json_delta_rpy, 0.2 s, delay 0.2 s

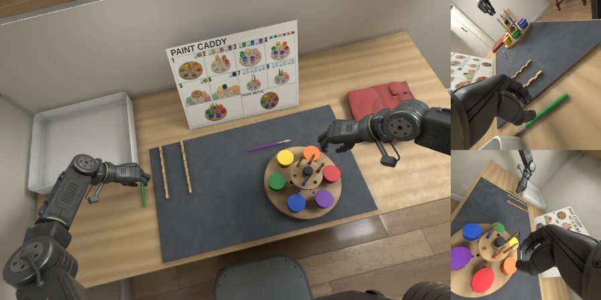R 427 -271 212, 0 0 -100, 50 87 0, 19, tips 12 23 104, 20 55 105, 5 55 106, -8 34 55, -18 33 50. L 525 311 49, 0 0 -100, 0 100 0, 19, tips 12 -23 104, 20 -55 106, 6 -55 106, -8 -34 56, -18 -33 50. Base. Camera 195 10 894, 40 0 -91, -22 -97 -9

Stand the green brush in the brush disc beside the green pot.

{"left": {"position": {"x": 0.1, "y": 0.3, "z": -1.0}, "grip": 0.24}}
